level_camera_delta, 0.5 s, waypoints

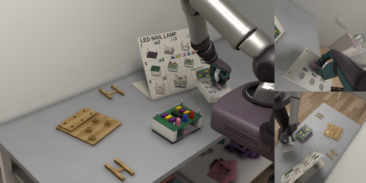R 376 740 1409, 0 100 0, 97 0 23, 9, tips 15 33 125, 23 57 125, 7 56 125, -10 43 56, -22 42 50. Base. Camera 891, 2 49 87, 100 -3 0

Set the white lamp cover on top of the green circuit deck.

R440469461500419500491t502522492i499490496m499489495r500500500l500500500 B500500500
